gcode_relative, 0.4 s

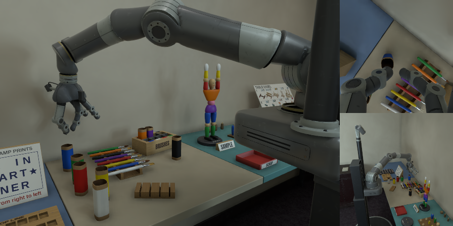R 647 522 168, 17 3 -98, 65 -75 9, 12, tips 0 -19 176, 30 123 158, 0 16 178, -30 125 157. Base. Camera -312 593 403, 87 -45 -20, -46 -89 0

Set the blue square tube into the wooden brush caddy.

G91 G1 X1.5 Y0.6 Z-23.7 A0.0 B-0.1 C2.2 S11.9
